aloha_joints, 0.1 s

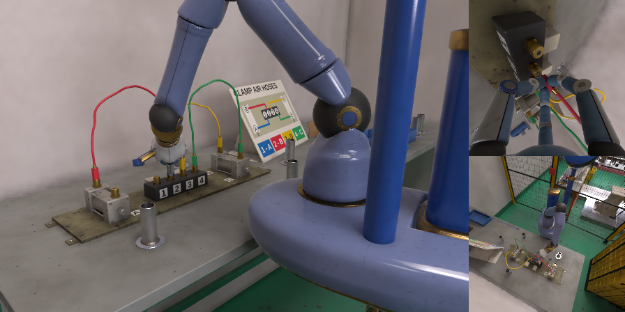R joints -33 34 -16 124 -86 36 145, 540 -16 104, 50 -56 -66, 47 -47 75, 6, tips 0 -11 143, 12 3 143, -11 2 143. Torso joints 590. Base. Camera -154 749 428, 51 -81 -29, -85 -53 -1
[-0.572, 0.594, -0.273, 2.156, -1.493, 0.628, 2.532, 0.05, 0.000, -0.011, 0.143, 0.012, 0.003, 0.143, -0.011, 0.002, 0.143, 0.590, 0.000, 0.000, 0.000]

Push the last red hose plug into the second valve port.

[-0.572, 0.603, -0.273, 2.154, -1.499, 0.626, 2.542, 0.00, 0.000, -0.010, 0.143, -0.009, -0.003, 0.129, 0.010, 0.000, 0.130, 0.590, 0.000, 0.000, 0.000]
